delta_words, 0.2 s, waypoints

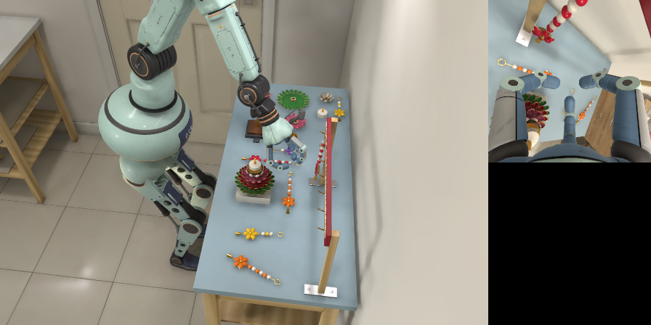R 144 977 903, 48 79 -38, -20 -32 -92, 33, tips 0 -25 133, 21 12 133, -21 12 133. Base. Camera 1145, 0 73 68, 100 1 0

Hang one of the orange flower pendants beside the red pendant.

R left 5 down 23 tipnear 1 ccw 8 tipleft 13 close 1t500500500i500500500m500500500
